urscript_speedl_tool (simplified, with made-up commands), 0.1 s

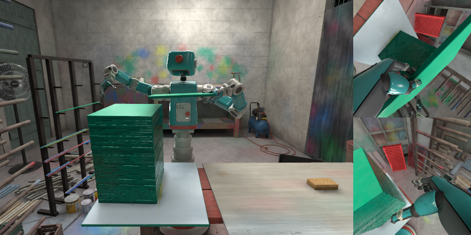R -372 101 1121, 58 61 -54, -81 41 -42, 63, tips 10 -8 81, 14 69 82, 3 70 83, -8 70 80, -19 69 68. L 118 94 888, -92 -31 -22, 28 -95 16, 5, tips 9 -24 82, 14 -38 83, 6 -40 83, -8 -38 80, -19 -36 72. Camera 549, 0 22 98, 100 0 0

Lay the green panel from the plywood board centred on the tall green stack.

right: speedl(in_tool([0.000, 0.000, 0.000, 0.00, 0.00, 0.00]), a=5)
right: rq_move(0)
right: set_thumb([0.000, 0.000, 0.000])
right: set_index([0.000, 0.000, 0.000])
right: set_middle([0.000, 0.000, 0.000])
right: set_ring([0.000, 0.000, 0.000])
right: set_little([0.000, 0.000, 0.000])
left: speedl(in_tool([-0.034, -0.057, 0.215, 0.00, -0.11, -0.07]), a=5)
left: rq_move(255)
left: set_thumb([0.000, 0.000, 0.000])
left: set_index([0.000, 0.000, 0.000])
left: set_middle([0.000, 0.000, 0.000])
left: set_ring([0.000, 0.000, 0.000])
left: set_little([0.000, 0.000, 0.000])
